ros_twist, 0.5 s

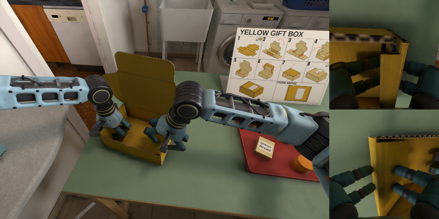R 401 20 45, 9 28 -96, 29 91 29, 32, tips 19 -25 111, 19 23 110, -19 23 110, -19 -23 111. L 458 206 -5, 0 0 -100, 27 96 0, 4, tips 19 11 106, 19 -9 106, -19 -10 106, -19 10 106. Base. Head 2 47. Camera 131 3 493, 68 3 -73, 4 -100 0

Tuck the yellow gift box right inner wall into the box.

right_twist: {linear: {x: -0.002, y: -0.007, z: -0.050}, angular: {x: -0.40, y: 0.13, z: 0.00}}
right_gripper: {position: 0.029}
right_thumb: {thumb_x: 0.000, thumb_y: -0.002, thumb_z: -0.004}
right_index: {index_x: 0.000, index_y: -0.006, index_z: -0.005}
right_middle: {middle_x: 0.000, middle_y: -0.007, middle_z: -0.005}
right_ring: {ring_x: 0.000, ring_y: -0.001, ring_z: -0.002}
left_twist: {linear: {x: 0.000, y: 0.001, z: 0.000}, angular: {x: 0.00, y: 0.00, z: 0.00}}
left_gripper: {position: 0.000}
left_thumb: {thumb_x: 0.000, thumb_y: 0.000, thumb_z: 0.000}
left_index: {index_x: 0.000, index_y: 0.000, index_z: 0.000}
left_middle: {middle_x: 0.000, middle_y: 0.000, middle_z: 0.000}
left_ring: {ring_x: 0.000, ring_y: 0.000, ring_z: 0.000}
cmd_vel: {linear: {x: 0.000, y: 0.000}, angular: {z: 0.000}}
head: {pan: 0.00, tilt: 0.00}
